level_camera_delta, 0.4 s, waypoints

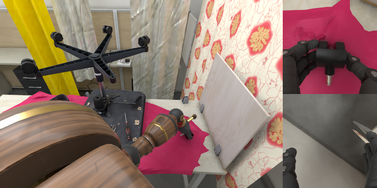R 534 265 -100, 0 100 0, -67 0 74, 126, tips 0 -75 145, 23 74 147, 0 74 147, -23 74 147. L 289 779 543, 47 87 16, 30 1 -95, 43, tips 0 32 145, 23 -28 147, 0 -28 147, -23 -29 147. Camera 814, 0 65 76, 100 0 0

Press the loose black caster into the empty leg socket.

L500500500500500500482t500465486i500519494m500518494r500519494
